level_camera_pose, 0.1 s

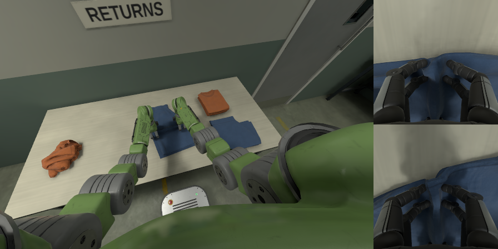R -44 814 497, 0 100 0, 32 0 -95, 27, tips 19 -25 144, 18 19 143, -18 19 143, -18 -19 143. L -236 813 433, 0 100 0, -32 0 95, 36, tips 18 28 145, 18 -24 145, -18 -24 144, -18 23 144. Base. Head -15 58. Camera 830, 0 85 53, 100 0 0
R489704374500600500532500405027t500500500i500500500m500500500r500500500 L441703358500600500468500595036t500500500i500500500m500500500r500500500 B500500500 E500500

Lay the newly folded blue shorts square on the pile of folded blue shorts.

R489704374500600500532500405065t500483503i500524504m500524504r500477504 L441704358500600500469500595062t500512502i500486502m500482503r500519503
